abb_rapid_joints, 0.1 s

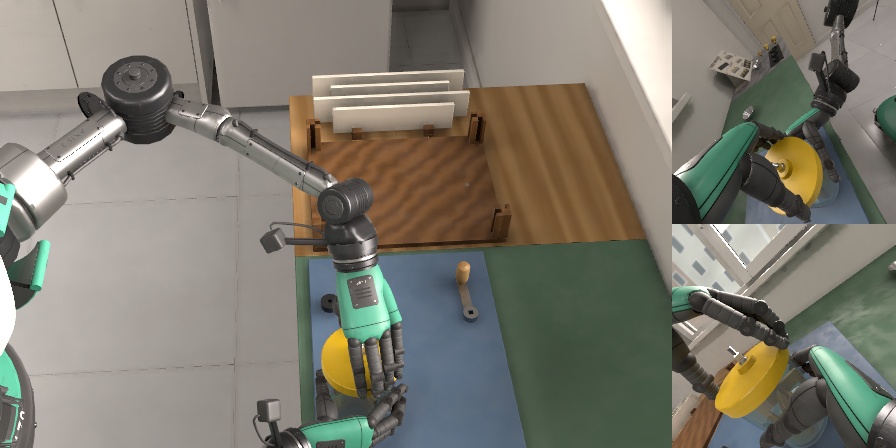R joints 45 20 -68 98 -26 -36 149, 547 141 72, 33 91 -25, 94 -34 -1, 96, tips 13 -14 122, 21 104 125, 5 98 127, -12 98 123, -27 99 105. L joints 109 53 -102 93 122 -57 -50, 538 144 145, 2 -1 -100, -17 98 -1, 96, tips 17 12 123, 22 -103 125, 3 -105 126, -12 -101 122, -28 -99 105. Torso joints 192. Base. Camera 469 -512 1146, 4 67 -74, 100 -7 -1
T_ROB_R: MoveAbsJ [44.8,20.1,-68.1,97.6,-26.4,-36.3,149.5], vmax, fine, tool0;
T_ROB_R: g_MoveTo 96.0;
T_ROB_R: Set_thumb [12.9,-13.8,122.2];
T_ROB_R: Set_index [21.3,103.8,124.8];
T_ROB_R: Set_middle [4.8,97.6,126.8];
T_ROB_R: Set_ring [-12.1,97.6,123.3];
T_ROB_R: Set_little [-27.4,98.7,105.3];
T_ROB_L: MoveAbsJ [109.4,53.0,-102.1,93.4,122.3,-56.8,-50.2], vmax, fine, tool0;
T_ROB_L: g_MoveTo 96.0;
T_ROB_L: Set_thumb [17.0,11.9,123.2];
T_ROB_L: Set_index [21.9,-103.3,125.1];
T_ROB_L: Set_middle [3.5,-105.1,125.8];
T_ROB_L: Set_ring [-11.8,-101.0,122.3];
T_ROB_L: Set_little [-27.9,-99.3,104.9];
Set_torso [192.1];
Set_base [0.0,0.0,0.0];

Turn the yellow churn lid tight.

T_ROB_R: MoveAbsJ [44.9,20.2,-68.2,96.8,-26.2,-34.8,149.6], vmax, fine, tool0;
T_ROB_R: g_MoveTo 83.4;
T_ROB_R: Set_thumb [11.9,19.2,127.1];
T_ROB_R: Set_index [20.3,87.8,128.8];
T_ROB_R: Set_middle [5.0,86.6,127.0];
T_ROB_R: Set_ring [-12.1,92.7,124.3];
T_ROB_L: MoveAbsJ [107.4,50.3,-101.2,88.2,127.2,-62.1,-61.3], vmax, fine, tool0;
T_ROB_L: g_MoveTo 85.1;
T_ROB_L: Set_thumb [7.0,-10.1,126.2];
T_ROB_L: Set_index [22.4,-95.7,127.6];
T_ROB_L: Set_middle [5.5,-96.1,125.8];
T_ROB_L: Set_ring [-11.6,-99.3,122.8];
T_ROB_L: Set_little [-27.9,-99.6,104.8];
Set_torso [194.2];
